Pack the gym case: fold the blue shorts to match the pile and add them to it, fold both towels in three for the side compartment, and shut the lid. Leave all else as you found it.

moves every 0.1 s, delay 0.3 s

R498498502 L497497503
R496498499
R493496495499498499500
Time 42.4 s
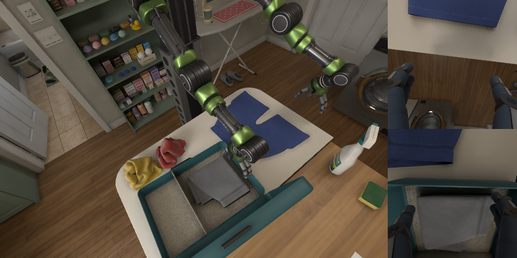C554 R521700339500600500561500421126t500425646i512574647m488574647e485614392 L629700420500600500439500579126t500575645i512426647m488426647e585606462

R488494488498497499500
R482492481497495499500
R476490475496494498500
R472488470495493498500
R468487469494492498500
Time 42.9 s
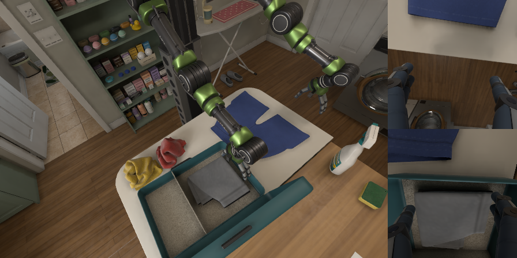C554 R518699335501600498563498422126t500425646i512574647m488574647e483614391 L629700420500600500439500579126t500575645i512426647m488426647e586606462

R466485469494491498500
R464485470494490499500
R463485471495489500500
R464484471495488501500
R465484472495488501500
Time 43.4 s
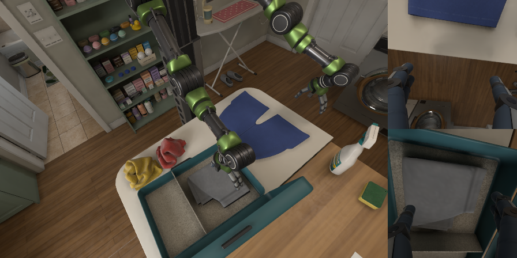C554 R504694321505599491572490432126t500425646i512574647m488574647e475618390 L629700420500600500439500579126t500575645i512426647m488426647e586606462

R465483475496486501500
R465481477496483502500
R470481484497481503500
R479482492497480503500
R488484499498480503500
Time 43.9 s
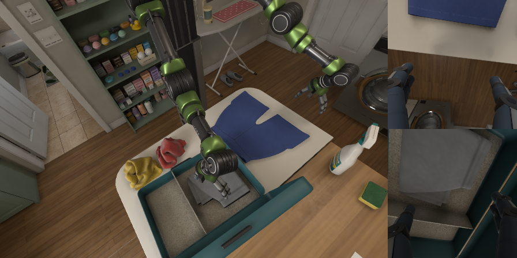C554 R489687309506599486585487449126t500425646i512574647m488574647e468620388 L629700420500600500439500579126t500575645i512426647m488426647e586606462

R494486503499479503500
R499487506499479503500
R503488510500479503500
R507489514500480503500
R508489517501480503500
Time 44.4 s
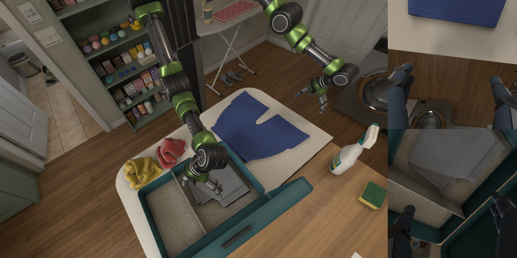C554 R483680307506599485598491481126t500425646i512574647m488574647e465625393 L629700420500600500439500579126t500575645i512426647m488426647e586606462

R509489519501480503500
R508488520501479504500
R506488522501480504500
R503487522501480505500
R499486522501481506500
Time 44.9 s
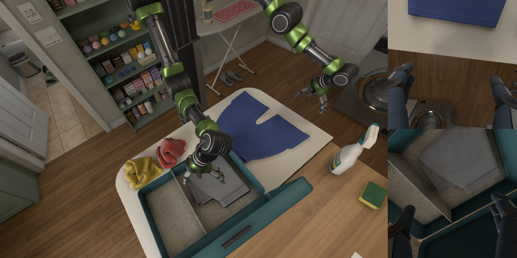C554 R487675314506599488599495509126t500425646i512574647m488574647e466631400 L629700420500600500439500579126t500575645i512426647m488426647e586606462

R495485521502481507500
R490484521502481509500
R485482521502482510500
R480481522502482511500
R477480522503483512500
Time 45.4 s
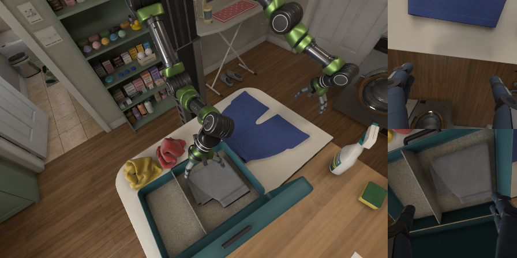C554 R486669323499600492592504538126t500425646i512574647m488574647e465637409 L629700420500600500439500579126t500575645i512426647m488426647e586606462

R474479523503484513500
R472479523504485514500
R470479525504486514500
R469479526504486515500
R470479527504486515500
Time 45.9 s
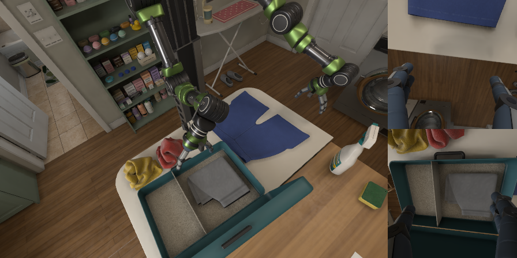C554 R476661333483598494577517561126t500425646i512574647m488574647e461642418 L629700420500600500439500579126t500575645i512426647m488426647e586605462

R471479529505487515500
R472478531506487515500
R473478532506487516500
R475479531505488515500
R478481529505489514500
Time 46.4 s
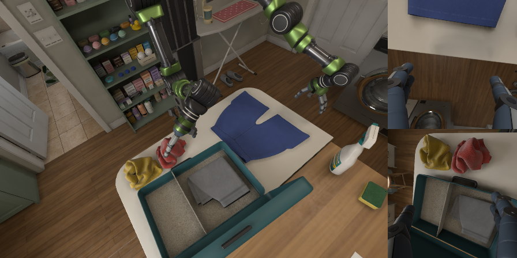C554 R463651345463593495557527577126t500425646i512574647m488574647e457646427 L629700420500600500439500579126t500575645i512426647m488426647e586605462

R481484525504492511500
R486487519504494509500
R490492512502496506500
hold
R498498502
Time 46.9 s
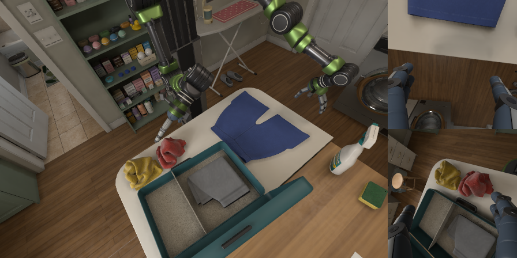C554 R453643357445584495538530587126t500425646i512574647m488574647e452649437 L629700420500600500439500579126t500575645i512426647m488426647e586605462

hold
hold
R499500501
hold
hold
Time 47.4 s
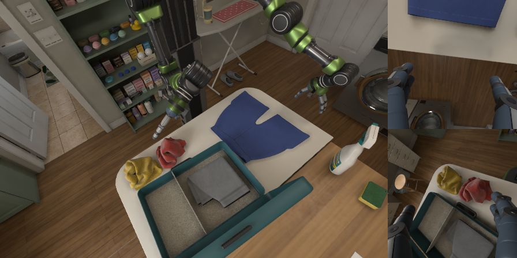C554 R453642358444583494536531588126t500425646i512574647m488574647e452649438 L629700420500600500439500579126t500575645i512426647m488426647e586605462

R498500502
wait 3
R501500500500499499500t500505500i500495500m500495500 L498498499498502500500t500495500i500505500m500505500
R503502499501498499500t500512500i500488500m500488500 L498497495496504500500t500488500i500512500m500512500
R506503498501497499500 L498496490494508500500t500488500i500512500m500512500
R509505497501495499500t500511499i500489499m500489499 L498495487492510499500t500489500i500511500m500511500
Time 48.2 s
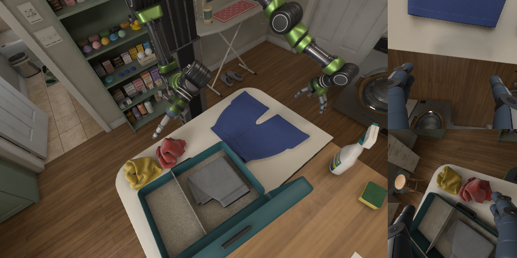C554 R452642358444583494536531588126t500425646i512574647m488574647e452649438 L629700420500600500439500580126t500575645i512426647m488426647e586606462

R511507496501494498500t500511499i500489499m500489499 L498494482489513499500t500489500i500511500m500511500
R513508494501493498500t500511500i500489500m500489500 L498494480487515500500t500489500i500511500m500511500
R515509494502493498500t500512500i500488500m500488500 L498493478487516500500t500489500i500511500m500511500
R516509493502493498500t500513500i500487500m500487500 L498493477488517499500t500489500i500511500m500511500
R518510493502493498500t500512500i500488500m500488500 L498493477488517499500t500489500i500511500m500511500
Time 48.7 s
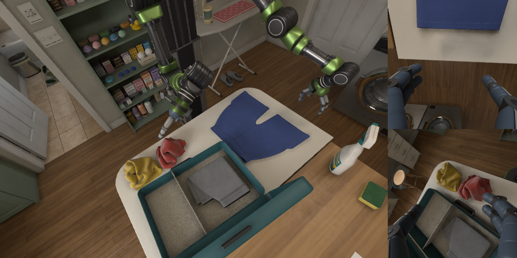C554 R457645356447584492530528591093t500444645i512554646m488554646e452649438 L628699412499599487453511588094t500556646i512445647m488445647e581613465

R518510493501493498500t500512500i500488500m500488500 L497493478488518499500t500489500i500511500m500511500
R518511493501492497500t500501500i500499500m500499500 L496493480489518499500t500489500i500512500m500512500
R517510494502493497500t500510499i500492500m500492500 L495493481490519498500t500497500i500503500m500503500
R518510495502493497500t500503500i500497500m500497500 L494493482490519498500t500485497i500512498m500512498
R519510495502493497500t500505500i500495500m500495500 L494493483490519498500t500498500i500501500m500501500
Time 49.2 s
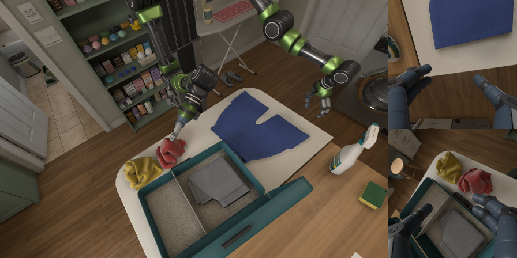C554 R464649353449585489522525594062t500460645i512539647m488539647e453649437 L628696403494596471475527593066t500542646i512459647m488459647e579614465

R519511496502492497500t500506499i500495499m500495499 L493494484491519498500t500486497i500511498m500511498
R519511496502493497500t500518496i500486498m500486498 L493494485492519498500t500502501i500499501m500499501
R519511497502493497500t500505500i500496500m500496500 L491494487492519498500
R519511497502493497500t500496501i500502501m500502501 L491494489492519498500t500506501
R519512498502493497500i500506501m500506501 L490495491493519497500
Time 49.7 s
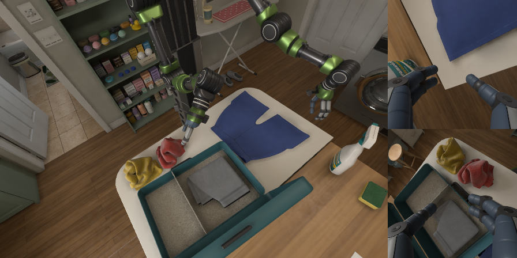C554 R473655350455588486511521597045t500469644i512531646m488531646e455649437 L625693393485590460506541591041t500528644i512470646m488470646e577616464

R520511498502493497500 L490496492494520497500
R520511499502493497500 L490497492494520497500
R520511499502493497500 L490497493494520497500
R520511500502494496500 L490498494495520496500
R520512500502494496500 L490498496495520496500
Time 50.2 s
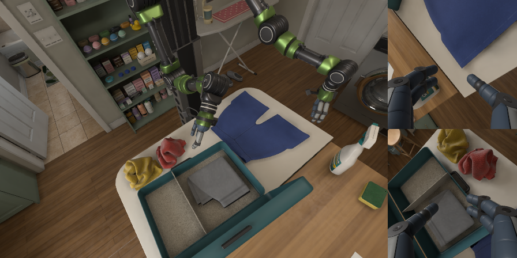C554 R482660348460590484502518598050t500466645i512533647m488533647e456648436 L621692388475587457534550580050t500534645i512467647m488467647e575619465

R520511501502494496500 L490498497496520496500
R520512502503493496500 L490499498496520496500
R520511502503493496500 L490499498496520495500
R520511502502494496500 L490500499497520495500
R520511503502494497500 L491499499497520495500
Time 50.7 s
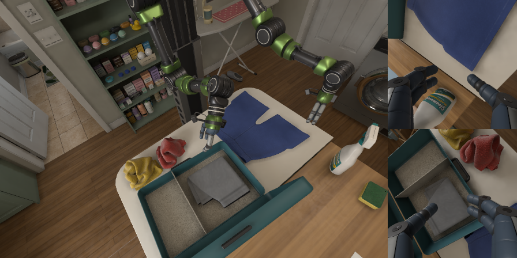C554 R492665348466593484493514599050t500466645i512533647m488533647e457648436 L616691386467585460559552562050t500534645i512467647m488467647e572621466

R520511503502494497500 L491500501497520495500
R520511504503494496500 L492500501497520494500
R520511505503494496500 L493501502498520493500
R520511505503494496500 L494500502498520493500
R520511505503494496500 L494500503499520493500
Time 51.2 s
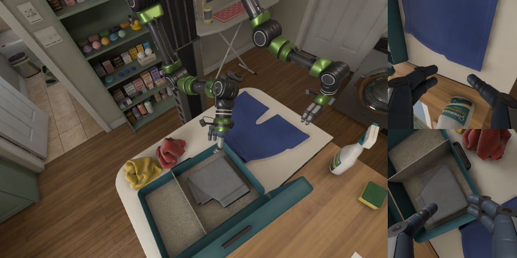C554 R500670348472595485485512598050t500466645i512533647m488533647e459648435 L613692386462586466577550540050t500534645i512467647m488467647e569625468

R520511506503495496500 L495499503499519493500
R520510506503495496500 L496499503499519493500
R519511507503495496500 L496500503499519492500
R519510507503495495500 L496500504499519492500
R520511508503495495500 L497499503500519491500
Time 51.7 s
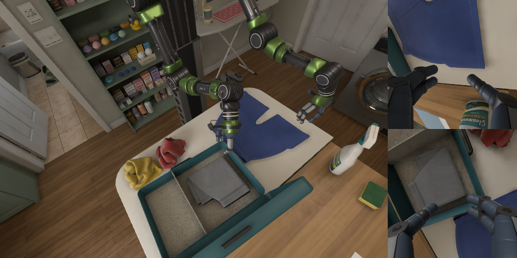C554 R510676350479597487477508597050t500466645i512533647m488533647e460647435 L611692387463589475590541514050t500534645i512467647m488467647e566627469

R520510509503495495500 L498499504500519491500
R519510509503495496500 L499499503501519491500
R519510509503495496500 L500498503501519491500
R519510509503495496500 L501498503501518490500
R519510510504495496500 L502498504501518490500
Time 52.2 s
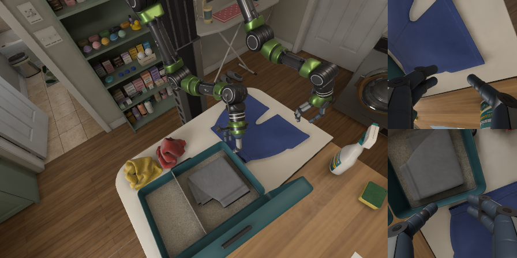C554 R520681353487599490469505595050t500466645i512533647m488533647e462647434 L610692388469594486594528483050t500534645i512467647m488467647e562630471

R518509510504496496500 L502498504501518489500
R518509511504496495500 L502497503501518489500
R518509511503496495500 L502497503502518489500
R518509512504496495500 L503496503502517489500
R517508511503496496500 L504495502502516489500
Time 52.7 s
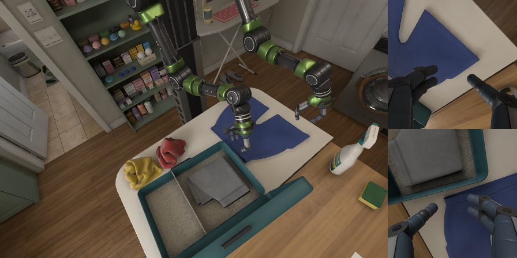C554 R529686357493600495463502593050t500466645i512533647m488533647e463647434 L611692389482598495589514457050t500534645i512467647m488467647e559633474

R515507510503496496500 L504495502501514490500
R511505508 L503496502501511492500
R507504506502498498500 L502497501501508494500
L501498501
R501500502
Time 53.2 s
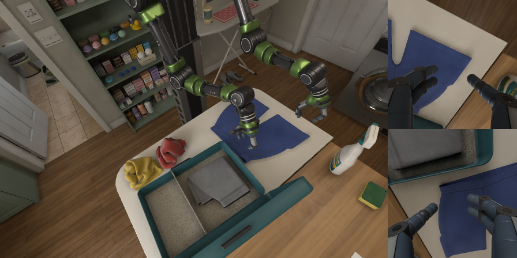C554 R536689361499600499458500591050t500466645i512533647m488533647e465646434 L613690390496600500579503439050t500534645i512467647m488467647e557636476

hold
L499499501
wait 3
L498499501
L498498502
hold
hold
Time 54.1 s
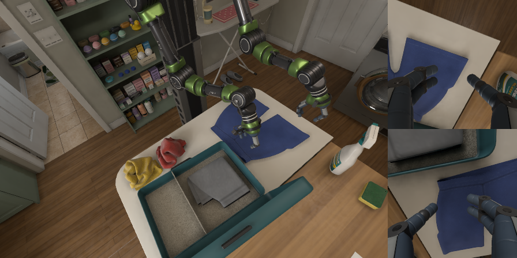C554 R537690362500600500457500590050t500466645i512533647m488533647e465646434 L614690390500600500576500435050t500534645i512467647m488467647e556636476

hold
L499500501
R499504500e502504498 L499505501e501504498
R499512500e502513498 L499513501e501512498
R499521501e502521499 L499522501e501520498
R500528501e501525499 L500527500e501524498
R500530501e501526499 L500529500e501525498
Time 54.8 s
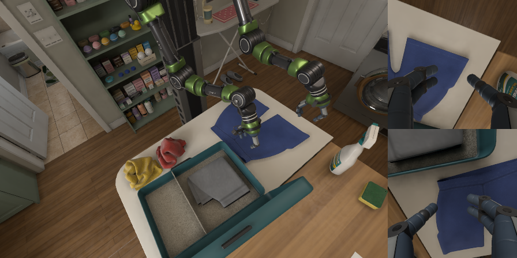C554 R537691362500600500457500590050t500466645i512533647m488533647e465648434 L614691391500600500576500435050t500534645i512467647m488467647e556638477

R500527501e501526499 L500527501e501525498
R499520501e502525498 L499520501e501525499
L499510501
R499503501
L499499501
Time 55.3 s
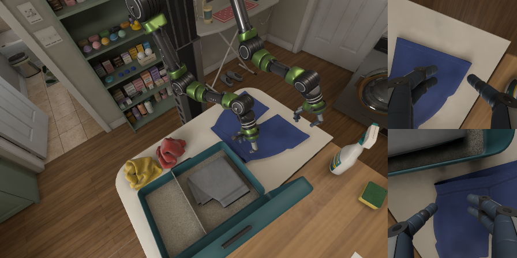C554 R538704362500600501457500590050t500466645i512533647m488533647e465659434 L614704390500600500576500435050t500534645i512467647m488467647e556649476

hold
hold
hold
R499503500 L499503500
R499506500 L499506499
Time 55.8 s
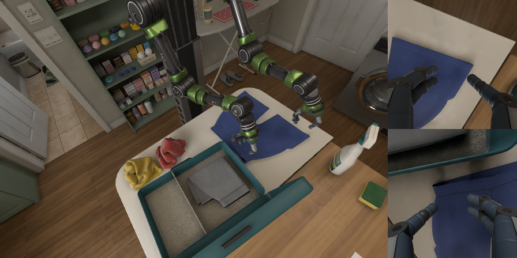C554 R537705362500600500457500590050t500466645i512533647m488533647e465661434 L614704391500600500576500435050t500534645i512467647m488467647e556651476

R499511500 L499510498
R499514500 L499514497
R499518499 L498518495
R499520499 L498521495
R499521499 L498520495
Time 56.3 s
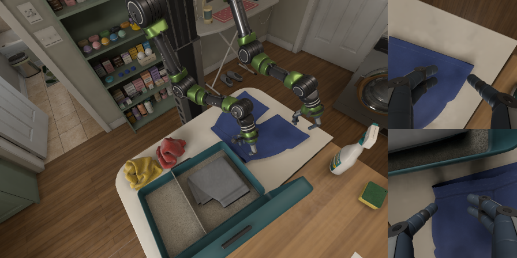C554 R537708362500600501457499590050t500466645i512533647m488533647e465661434 L613708390500600500576500435050t500534645i512467647m488467647e556650476

R499519499 L498518496
R499514499 L499514497
R499510500 L499510498499500500500
R499505500 L499505499
R499502501499500500500
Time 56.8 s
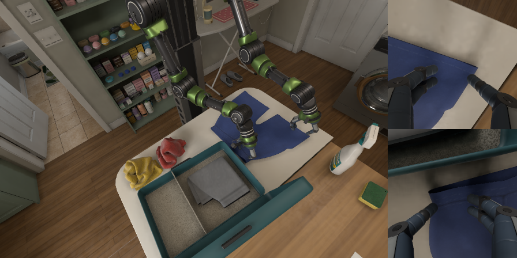C554 R537717361500600501457499590050t500466645i512533647m488533647e465661434 L613717387500600501576501435050t500534645i512467647m488467647e557649473

hold
hold
hold
R500500500 L500500501
R500501500 L500501501
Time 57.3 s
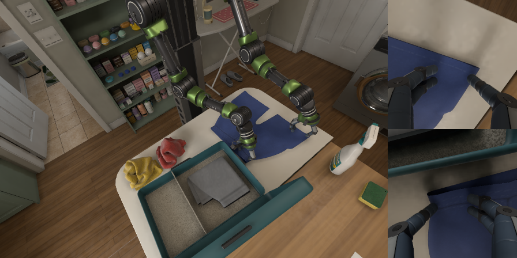C554 R537718361500600500457500590050t500466645i512533647m488533647e464661434 L613718387500600500576500435050t500534645i512467647m488467647e557648473

R499502500 L500502501
R499503501 L499503501
R499504501 L499503501
R499504501 L499503501
R499503501 L499502501
R500503501 L499503501
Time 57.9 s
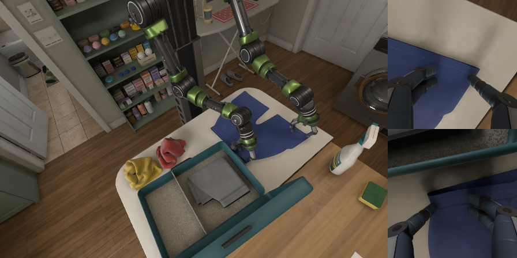C554 R537719361500600500457500590050t500466645i512533647m488533647e464661434 L613719387500600500576500435050t500534645i512467647m488467647e557648473

R500503501 L499503501
R500503501 L499503501
R499503501 L500502501
hold
hold
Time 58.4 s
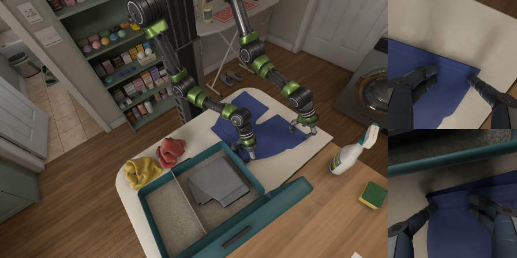C554 R537721361500600500457500590050t500466645i512533646m488533647e465661434 L613721387500600500576500435050t500534645i512467647m488467647e557648472

hold
Rt500505500i500496500m500495500 L499502501t500495501i500505500m500505500
Lt500495500
L499503501
Rt500505500i500496500m500495500 Lt500494500i500506500m500506500
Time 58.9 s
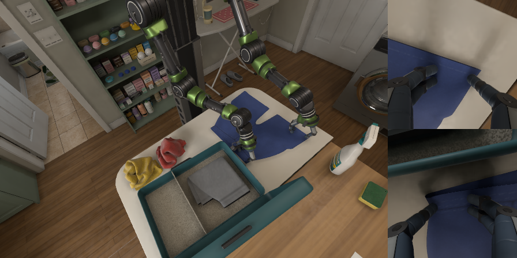C554 R537721361500600500457500590050t500466645i512533646m488533646e465661434 L613721387500600500576500435050t500534645i512467647m488467647e558648472

Rt500505500i500496500m500495500
L500502501t500495500i500506500m500506500
Rt500505500i500496500m500495500 Lt500495500i500506500m500506500
Rt500505500m500495500 Lt500495500m500506500
Ri500496500m500495500 Lt500495500i500506500m500506500
